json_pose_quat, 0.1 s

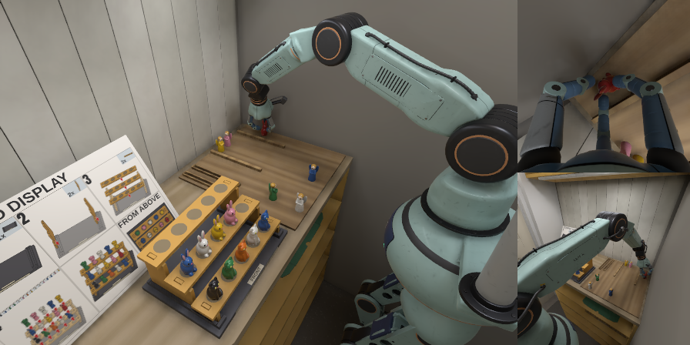R 641 -281 50, 9 -40 -91, -20 89 -41, 31, tips 0 -23 147, 20 12 147, -20 11 147. Base. Camera 118 630 643, 40 -67 -62, -86 -51 0
{"arm": {"position": [0.641, -0.281, 0.050], "rotation": [0.024, -0.107, 0.972, -0.209], "gripper": 0.031, "thumb": [0.000, -0.023, 0.147], "index": [0.020, 0.012, 0.147], "middle": [-0.020, 0.011, 0.147]}, "base": [0.000, 0.000, 0.000]}

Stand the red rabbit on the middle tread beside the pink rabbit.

{"arm": {"gripper": 0.020, "thumb": [0.000, -0.017, 0.147], "index": [0.016, 0.009, 0.147], "middle": [-0.016, 0.009, 0.147]}}
